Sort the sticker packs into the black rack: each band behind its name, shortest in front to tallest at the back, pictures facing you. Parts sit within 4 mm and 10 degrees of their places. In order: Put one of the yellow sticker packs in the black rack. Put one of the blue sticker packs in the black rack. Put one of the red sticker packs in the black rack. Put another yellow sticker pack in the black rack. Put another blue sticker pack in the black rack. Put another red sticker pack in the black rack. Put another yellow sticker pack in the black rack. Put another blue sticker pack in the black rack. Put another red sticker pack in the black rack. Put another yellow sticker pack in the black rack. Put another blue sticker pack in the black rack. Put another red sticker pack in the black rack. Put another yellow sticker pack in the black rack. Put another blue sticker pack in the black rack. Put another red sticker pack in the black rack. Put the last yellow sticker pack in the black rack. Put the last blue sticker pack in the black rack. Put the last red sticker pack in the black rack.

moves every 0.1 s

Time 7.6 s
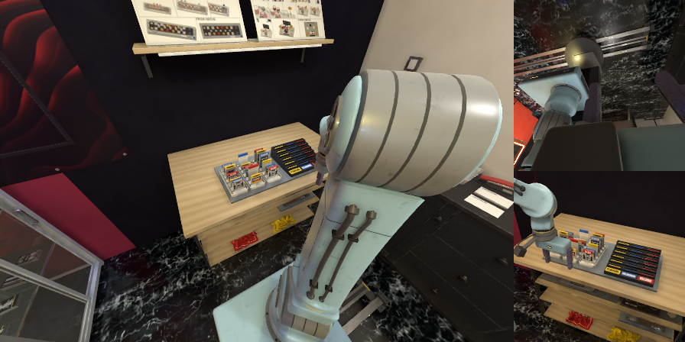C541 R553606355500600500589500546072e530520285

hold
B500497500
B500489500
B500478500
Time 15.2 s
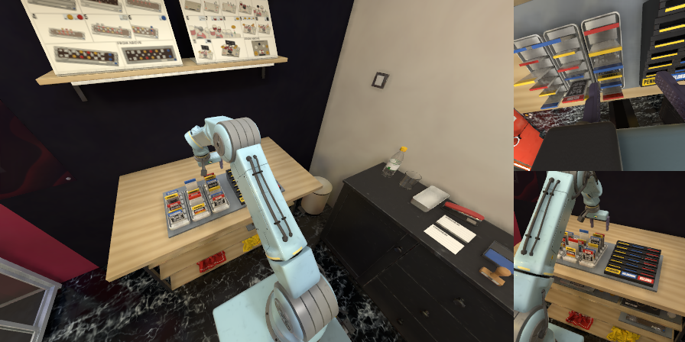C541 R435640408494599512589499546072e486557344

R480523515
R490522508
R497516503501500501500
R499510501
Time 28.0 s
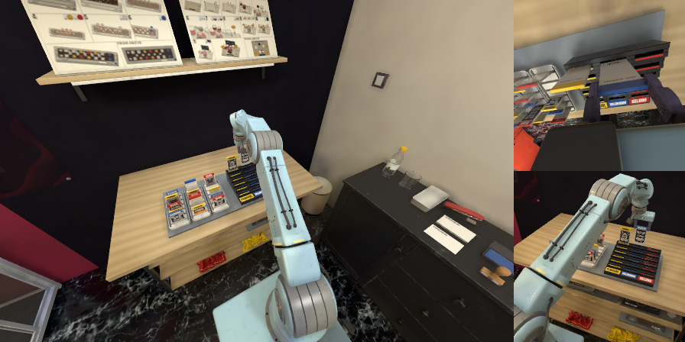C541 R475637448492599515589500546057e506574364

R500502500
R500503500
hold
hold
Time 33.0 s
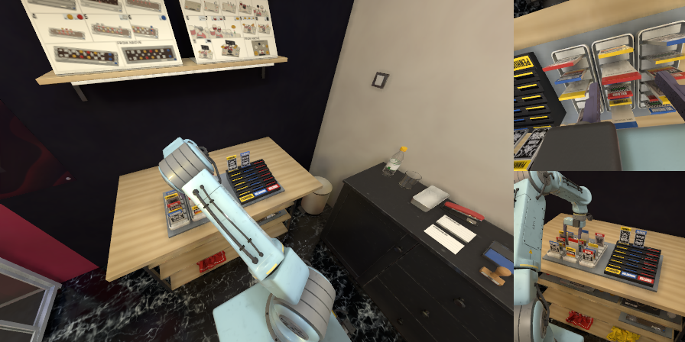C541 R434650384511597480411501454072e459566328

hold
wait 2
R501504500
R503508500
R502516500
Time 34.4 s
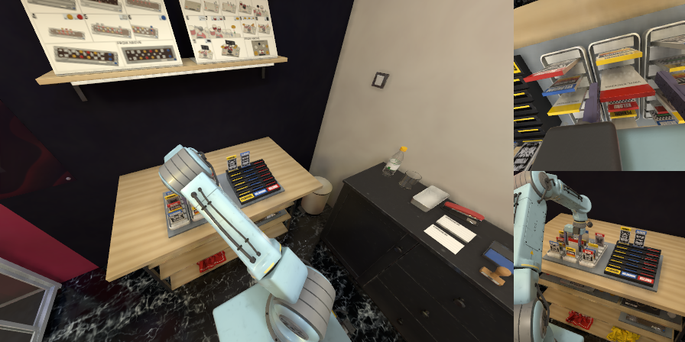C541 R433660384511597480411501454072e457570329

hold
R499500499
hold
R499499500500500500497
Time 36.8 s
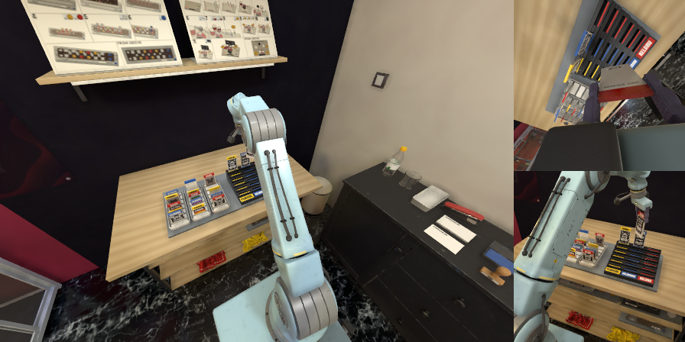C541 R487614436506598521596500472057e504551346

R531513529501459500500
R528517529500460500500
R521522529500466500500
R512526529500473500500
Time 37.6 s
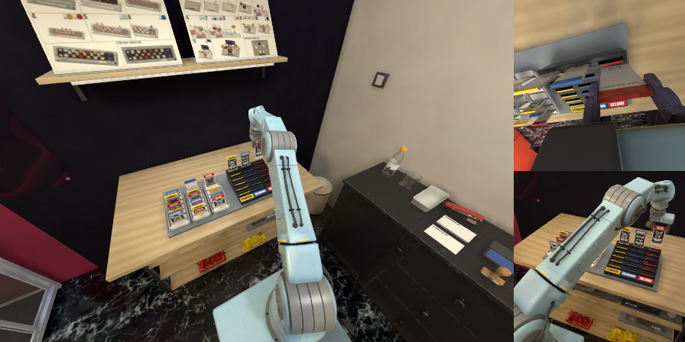C541 R494636457490597520589500545057e518576366

R493519503500498500500
R497514502
R500507500
hold
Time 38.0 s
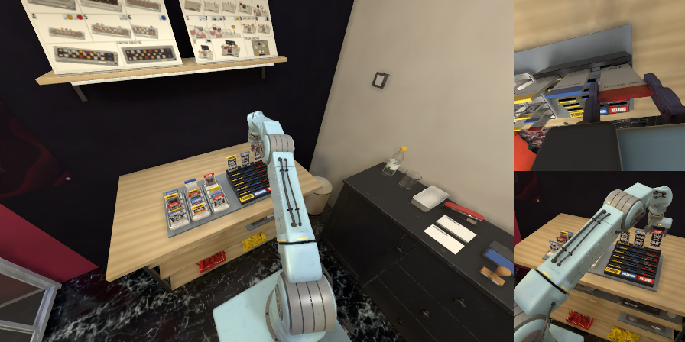C541 R493641457490597520589500546057e517580368

hold
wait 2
R499501500
R499504500
R499509501
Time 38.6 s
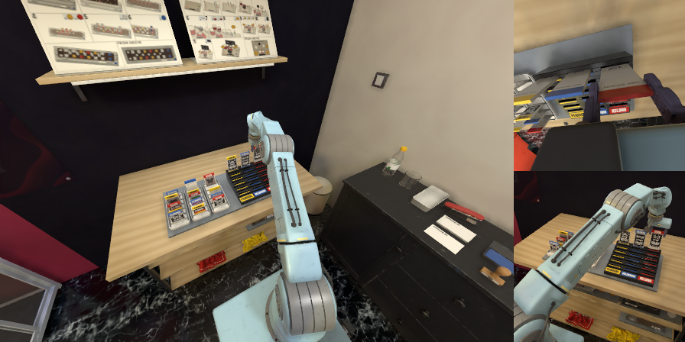C541 R493642457490597520589500546057e517580368

R500512500
R500511500
R500508500
R500505500
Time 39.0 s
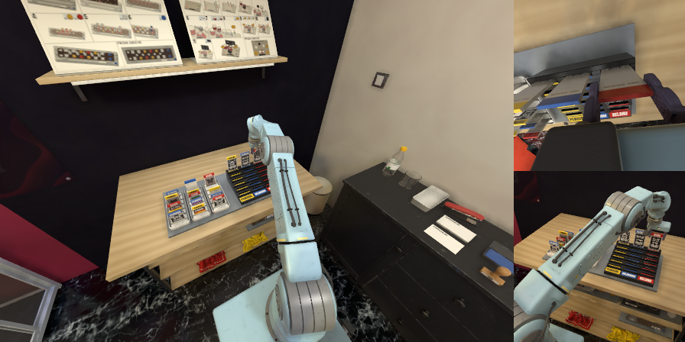C541 R493646457490597520589500546057e517581369

hold
hold
hold
R499500500500500500515
R498500499
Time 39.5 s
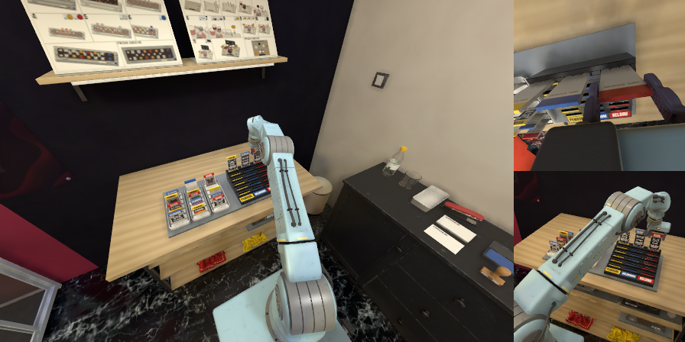C541 R493646457490597520589500546060e517581369

R498499499
R498497499
R498492499
R499486499
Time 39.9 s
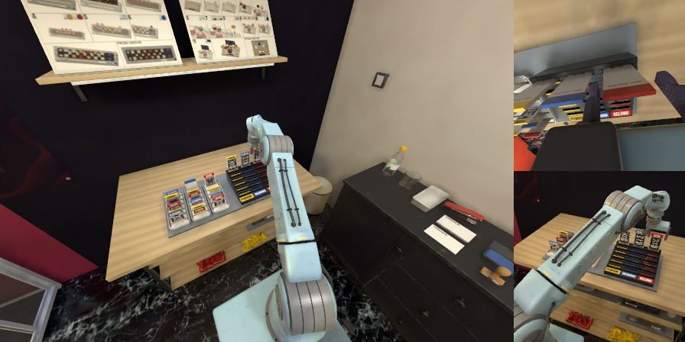C541 R492646457490597520589500546072e516580369

R499477499
R497470498
R491470493
R484474488
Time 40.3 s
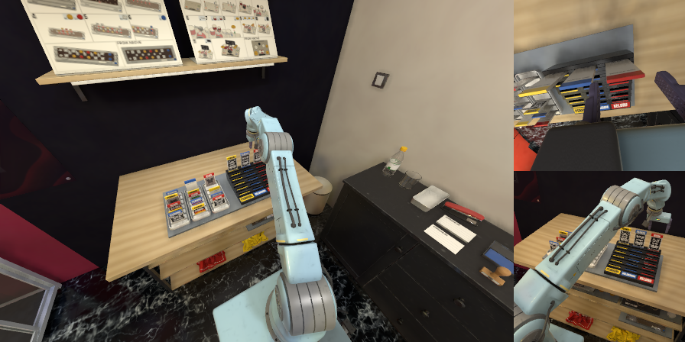C541 R490633456490597520589500546072e515576366

R473479481e492476486
R464484475e488474483
R460489471
R458494469499500500500
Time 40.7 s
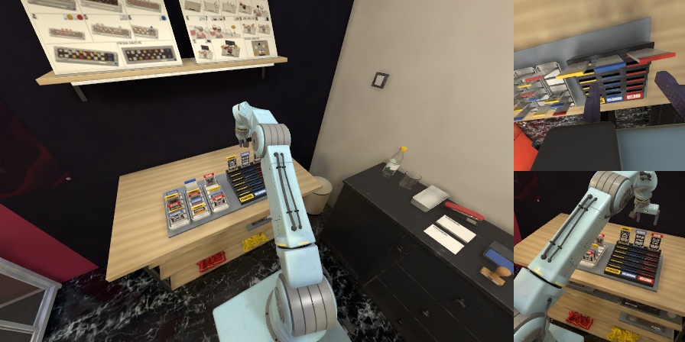C541 R476626445490597520589500546072e509565359

R457497469
R457499469499500499500
R458501470
R458503470
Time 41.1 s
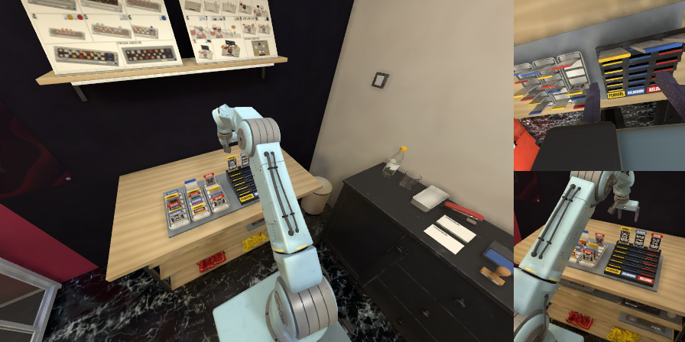C541 R457626431490598519589500546072e500559352

R458504469
R458504469499500500500
R457506469
R457507469499500499500
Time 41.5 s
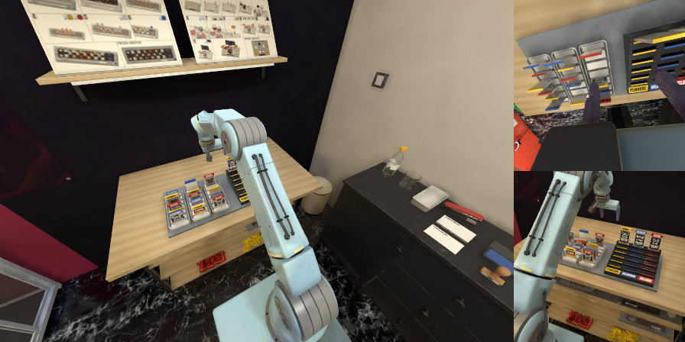C541 R438628418491598518589500546072e490556345

R457508469
R458508470
R458510470499500500500
R459511470
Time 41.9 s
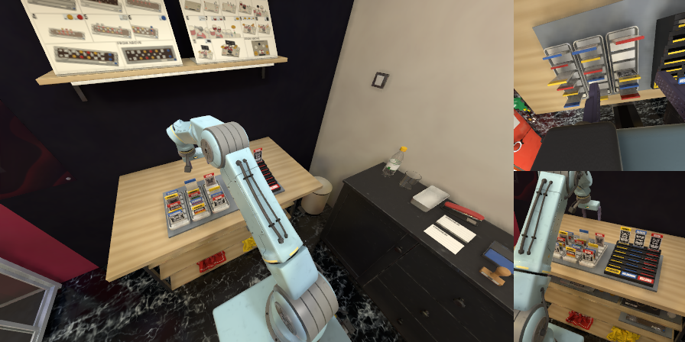C541 R420631404492598517589500546072e479558340

R458513470
R459513470499500499500
R460516470
R462520473
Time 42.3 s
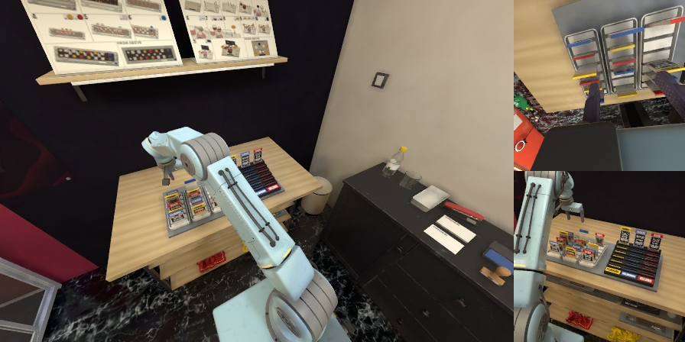C541 R402637391493598516589499546072e467563334

R465524475e477519494
R470528478
R480530486
R488532492
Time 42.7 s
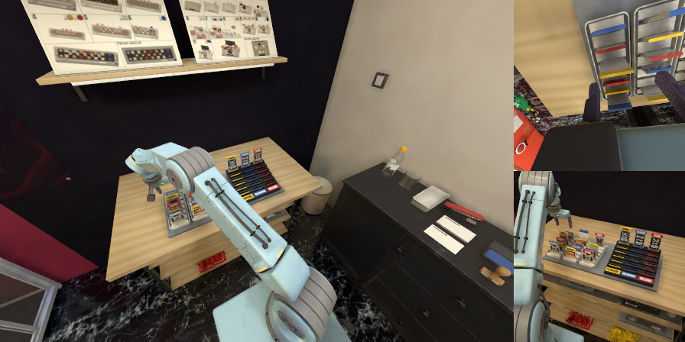C541 R389649381493598516589499546072e458572332

R495532497
R500528499
R502519501
R503512502
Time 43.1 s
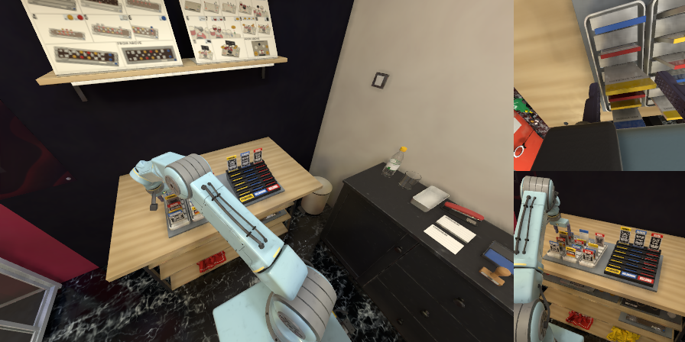C541 R388661380492598516589499546072e455577333

R502505501
R501501500
hold
hold
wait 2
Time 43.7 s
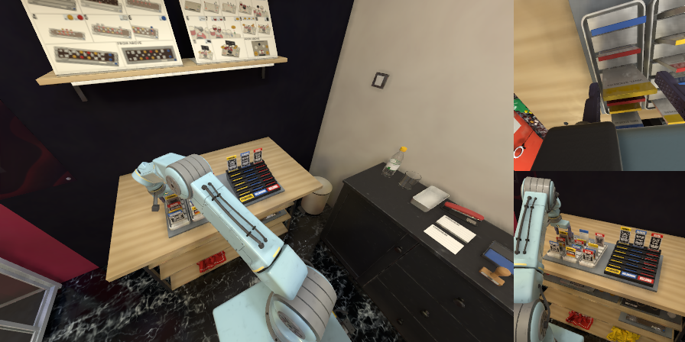C541 R389663381492598516589500546072e455578334

R502500501500500500484
R503500502
hold
R501499500
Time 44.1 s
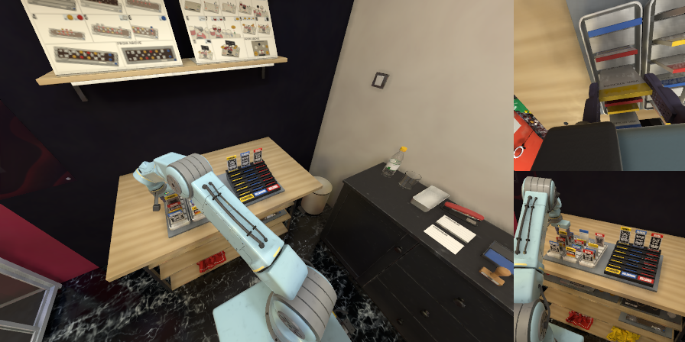C541 R389663381492598516589500546058e456577334

R501493500500500500497
R501486501
R502475502
R504466505
